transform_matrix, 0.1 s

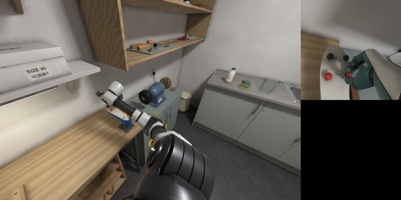R 498 -563 1029, 1 0 -100, 69 -73 0, 9, tips 15 35 124, 23 57 125, 6 60 125, -10 43 56, -22 42 51. Base. Camera 27 -86 1535, 31 -74 -60, -92 -39 0
matrix: 0.727 0.687 0.010 0.498 0.687 -0.727 0.004 -0.563 0.010 0.004 -1.000 1.029; gripper: 0.009; thumb: 0.015 0.035 0.124; index: 0.023 0.057 0.125; middle: 0.006 0.060 0.125; ring: -0.010 0.043 0.056; little: -0.022 0.042 0.051
base: 0.000 0.000 0.000

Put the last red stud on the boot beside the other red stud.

matrix: 0.964 0.264 0.002 0.498 0.264 -0.964 -0.005 -0.564 0.001 0.006 -1.000 1.027; gripper: 0.000; thumb: 0.015 0.049 0.120; index: 0.022 0.053 0.124; middle: 0.006 0.053 0.122; little: -0.021 0.041 0.051
base: 0.000 0.000 -0.001
